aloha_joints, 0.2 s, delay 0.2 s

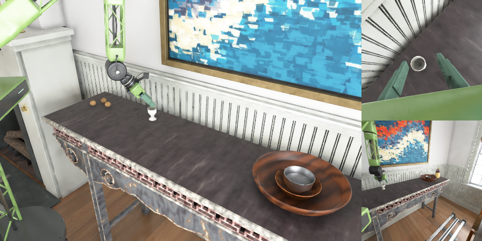R joints -17 51 134 1 -44 0, 748 207 104, 60 17 -78, 28 -96 0, 68. Torso joints 816. Base. Camera 811 -1042 688, 6 87 -48, 100 -7 -1
[-0.293, 0.888, 2.346, 0.009, -0.766, 0.002, 0.66, 0.816, 0.000, 0.000, 0.000]

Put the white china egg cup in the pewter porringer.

[-0.311, 0.890, 2.357, 0.002, -0.779, 0.000, 0.66, 0.816, 0.000, 0.000, 0.000]
